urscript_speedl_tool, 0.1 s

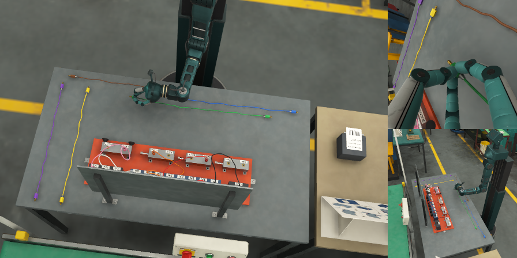R -169 1846 933, -78 62 9, 61 79 -7, 1, tips 0 0 148, 12 7 151, -11 6 151. Base. Camera 1927, 6 92 38, 100 -6 0

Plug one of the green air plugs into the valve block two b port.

speedl(in_tool([0.000, 0.000, 0.000, 0.00, 0.00, 0.00]), a=5)
rq_move(223)
set_thumb([0.000, 0.000, 0.000])
set_index([0.000, 0.000, 0.000])
set_middle([0.000, 0.000, 0.000])
set_base([0.087, 0.000, 0.00])
